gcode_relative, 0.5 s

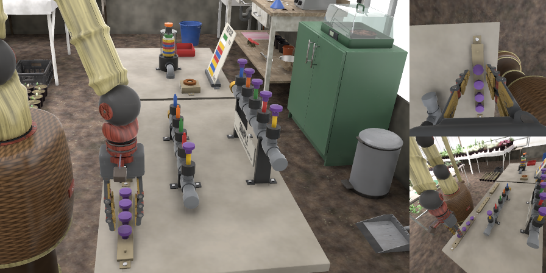R 387 -265 65, -1 0 -100, -99 -11 1, 44. Camera 505 -1079 697, 6 89 -46, 100 -5 4

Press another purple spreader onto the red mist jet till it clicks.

G91 G1 X-0.4 Y-0.1 Z-22.2 A0.2 B-0.3 C0.0 S20.8
